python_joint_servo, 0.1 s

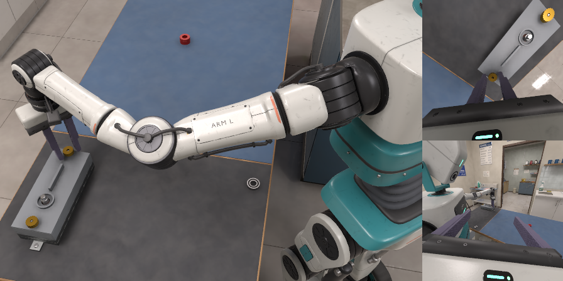R joints 22 47 37 130 -45 89 -5, 275 -197 428, 16 97 -19, 97 -19 -16, 128. L joints 46 67 -23 52 -118 99 163, 414 673 79, 1 0 -100, -16 99 0, 34. Torso joints 403. Base. Camera -312 654 883, 57 -29 -77, -46 -89 0
right.servo_j([0.376, 0.822, 0.651, 2.268, -0.787, 1.559, -0.089])
right.gripper.move(0.128)
left.servo_j([0.797, 1.172, -0.405, 0.916, -2.055, 1.721, 2.845])
left.gripper.move(0.034)
torso.move(0.403)
base.move(0.000, 0.000, 0.000)

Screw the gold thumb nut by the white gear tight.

left.servo_j([0.813, 1.165, -0.410, 0.896, -2.061, 1.727, 2.835])
left.gripper.move(0.012)
